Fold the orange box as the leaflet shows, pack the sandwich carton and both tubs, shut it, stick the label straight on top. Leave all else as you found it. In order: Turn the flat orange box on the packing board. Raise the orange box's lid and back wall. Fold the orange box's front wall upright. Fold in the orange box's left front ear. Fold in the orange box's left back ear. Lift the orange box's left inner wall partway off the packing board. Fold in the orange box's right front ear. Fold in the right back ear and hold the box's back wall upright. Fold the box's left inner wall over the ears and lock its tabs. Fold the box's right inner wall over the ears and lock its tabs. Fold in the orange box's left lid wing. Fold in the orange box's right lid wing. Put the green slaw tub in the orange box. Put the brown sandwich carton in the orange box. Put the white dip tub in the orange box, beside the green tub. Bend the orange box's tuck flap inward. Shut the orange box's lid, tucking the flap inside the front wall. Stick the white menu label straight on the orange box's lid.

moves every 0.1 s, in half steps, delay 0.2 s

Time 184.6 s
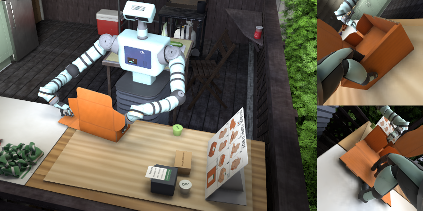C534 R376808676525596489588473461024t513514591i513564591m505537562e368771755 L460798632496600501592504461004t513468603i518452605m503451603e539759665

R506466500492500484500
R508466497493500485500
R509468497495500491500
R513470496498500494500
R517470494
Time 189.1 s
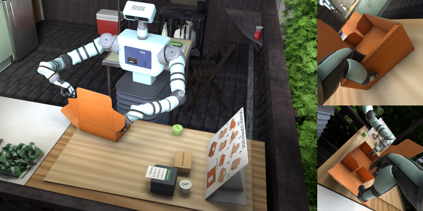C534 R380769674519598491589479460048t515503603i515580604m504546591e359752753 L460798632496600501592504461004t513469603i519452605m502452603e539759665

Ri502504499m500521501
Rm500510499
hold
hold
R477512512496514493500t500504501i500492501m500494500 Li498512495m502509495
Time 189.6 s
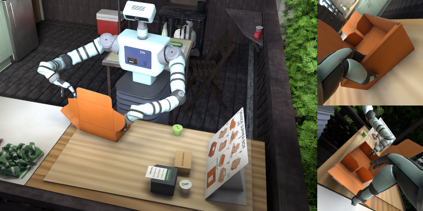C534 R380769674519598491589479460081t513490603i518589604m503589605e359752753 L460798632496600501592504461004t513469603i519452605m502452603e539759665

R451526523491526486500m500494500
R440532528489532485500t500507501m500494500e500544557
R442532528489534485500t500507501i500497500m500499500e506546555
R444538527489532485500t500517502i500489502m500495501
R451548523491530486500t500502500i500498500m500498500
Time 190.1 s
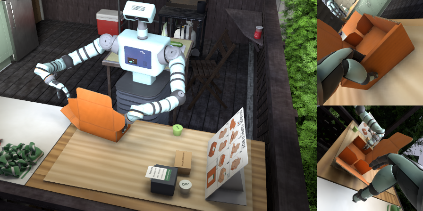C534 R370775678526595480577468446073t513496605i518581605m503583605e359759762 L460798632496600501592504461004t513468603i519452605m504452603e539759665

R475572513495520491500t500497499i500503500
R503586501497508497500
R526550489
R540500482500498500500
R548478480500496500500
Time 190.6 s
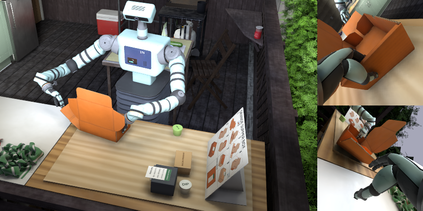C534 R364792680530590469563457435069t513499605i518580606m503581605e364772772 L459798632496600501592504461004t514468603i519452605m504452603e539759665

R548474480500496500500
R548474480500496500500
R546474479500494500500
R547474476501486504500 Lt504476488m500510495
R546474472502476506500
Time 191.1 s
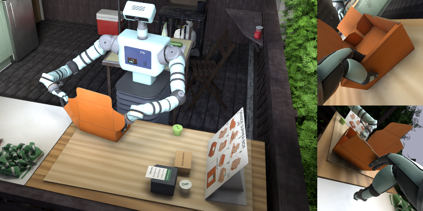C534 R375787675531591471565457437070t513498604i518581606m503581605e365772769 L459798632496600501592504461004t514468603i519452605m504452603e539759665

R547472470504472505500
R549474469504472505500m500500501
R556480465504470507500
R563488460504470507500
R564500464502482506500
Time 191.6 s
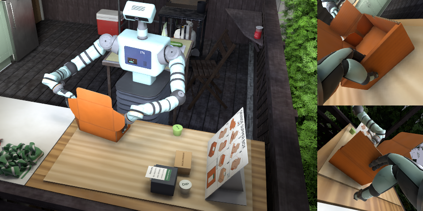C534 R390781666532593482582463455070t513498604i518581606m503580606e366766751 L459798632496600501592504461004t514468603i519452605m503452603e539759665

R561510473
R547518482m500501499
R534520489t500502500i500501499m500500499
R527522491500500500500t500506501i500499500m500499500
R525524492t500515501i500492501m500496501
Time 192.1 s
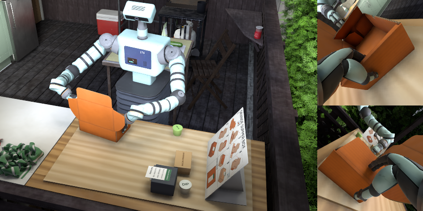C534 R402784659531594486586466462068t513498604i518579606m503578605e371766742 L460798632496600501592504461004t514468603i519452605m503452603e539759665

R521526493501500504500t501527498i500484500m500492500
R519526494503500508500t502537493i499476498m500488499
R511516496t503534488i499474494m500485497
Rt499484500i500506499m500504500
Rt500478500i501513499
